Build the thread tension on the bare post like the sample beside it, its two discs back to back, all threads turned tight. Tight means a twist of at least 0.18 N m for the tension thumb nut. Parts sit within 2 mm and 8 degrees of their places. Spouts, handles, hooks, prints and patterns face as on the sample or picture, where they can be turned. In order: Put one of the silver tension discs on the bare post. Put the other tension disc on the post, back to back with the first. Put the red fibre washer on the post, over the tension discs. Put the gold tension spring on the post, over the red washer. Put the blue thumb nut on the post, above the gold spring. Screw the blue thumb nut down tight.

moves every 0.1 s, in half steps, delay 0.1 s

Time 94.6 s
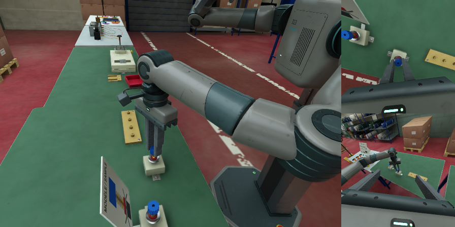C533 R537508442455553428432533566128e540526550 L495605358500600500439500579025e565547310

L504498502499570498500
L504498502499556498500
L504498502499552498500
L504498502499556498500
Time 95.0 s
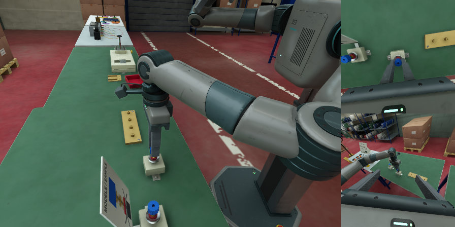C533 R537508442455553428432533566128e540526550 L495605358499600500474500597025e565545309

L504498502499580498500
L504498502499608498500
L504498502499632498500
L504498502499640498500
